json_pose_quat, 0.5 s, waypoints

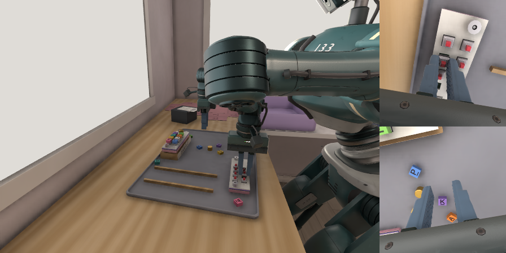R 413 -233 93, 0 0 -100, -11 -99 0, 28. L 276 45 46, 0 0 -100, 99 -12 0, 13. Base. Camera 376 629 390, 11 -94 -33, -99 -12 0
{"right": {"position": [0.413, -0.233, 0.093], "rotation": [0.001, -0.998, 0.057, -0.001], "gripper": 0.028}, "left": {"position": [0.276, 0.045, 0.046], "rotation": [0.002, -0.749, -0.663, 0.000], "gripper": 0.013}, "base": [0.000, 0.000, 0.000]}

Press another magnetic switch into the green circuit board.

{"left": {"position": [0.276, 0.045, 0.027], "gripper": 0.000}}
